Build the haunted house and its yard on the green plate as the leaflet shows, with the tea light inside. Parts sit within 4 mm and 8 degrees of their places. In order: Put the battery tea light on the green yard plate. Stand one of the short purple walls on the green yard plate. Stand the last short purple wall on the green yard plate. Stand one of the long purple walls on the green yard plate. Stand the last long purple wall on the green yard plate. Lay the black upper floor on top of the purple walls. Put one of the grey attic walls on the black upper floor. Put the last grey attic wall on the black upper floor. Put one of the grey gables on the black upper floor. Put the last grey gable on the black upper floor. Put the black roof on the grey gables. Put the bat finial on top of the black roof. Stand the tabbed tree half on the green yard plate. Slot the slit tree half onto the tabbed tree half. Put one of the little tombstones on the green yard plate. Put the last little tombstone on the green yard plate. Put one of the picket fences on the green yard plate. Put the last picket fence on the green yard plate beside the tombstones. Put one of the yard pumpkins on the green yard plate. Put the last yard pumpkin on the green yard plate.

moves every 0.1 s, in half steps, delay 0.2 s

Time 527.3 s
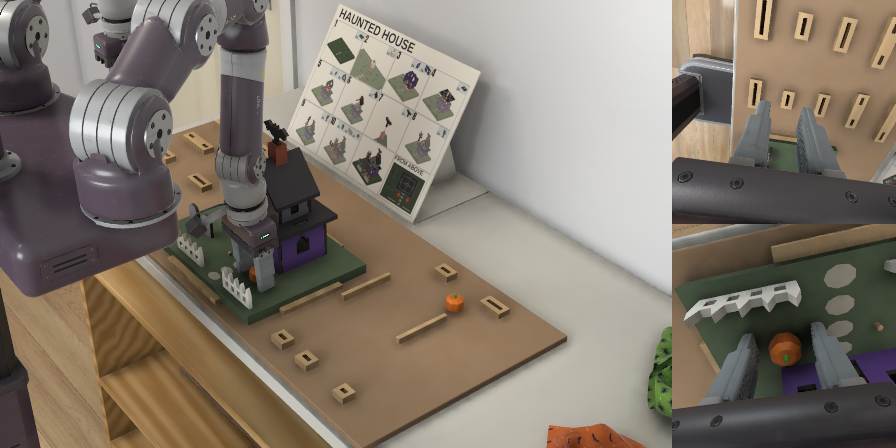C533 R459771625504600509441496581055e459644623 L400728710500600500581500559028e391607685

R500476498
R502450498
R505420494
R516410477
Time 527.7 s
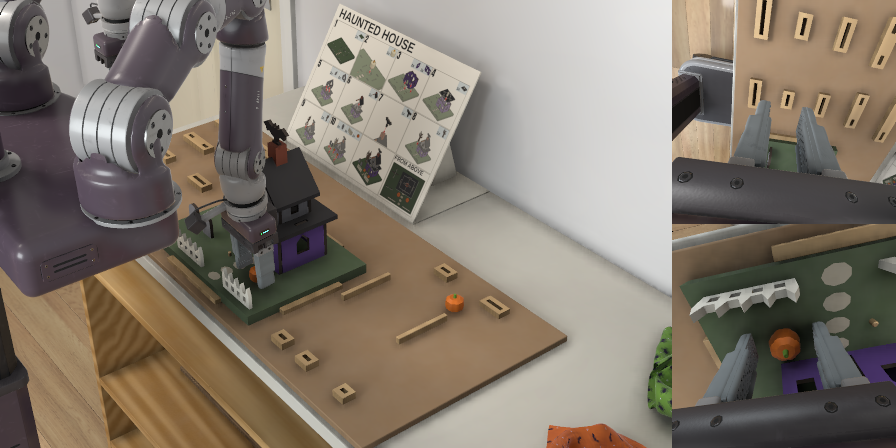C533 R459768625504600509441495580055e459642623 L400728710500600500581500559028e391607685

R532420453
R555446441498502498500
R579472437496504498500
R600496447496506498500
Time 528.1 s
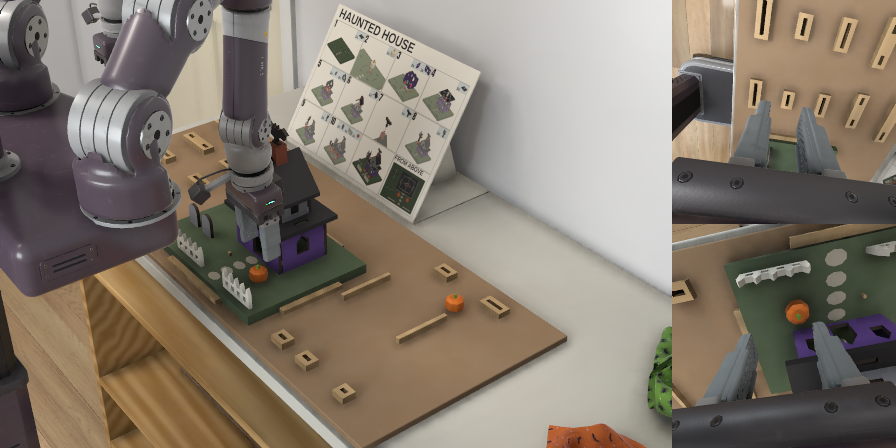C533 R464751620504599509441495581055e461626615 L400728710500600500581500559028e391607685

R615510464496508496500
R623520480496510496500
R624524490498512498500
R624528496498512498500
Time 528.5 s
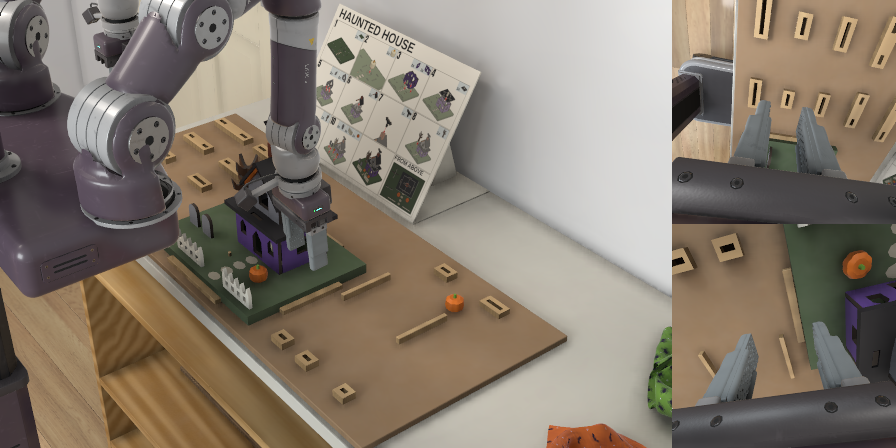C533 R485751611506600506445498583055e476623603 L400728710500600500581500559028e391607685

R624528498498512500500
R628528497500512500500
R628528495500510498500
R620528496502508500500
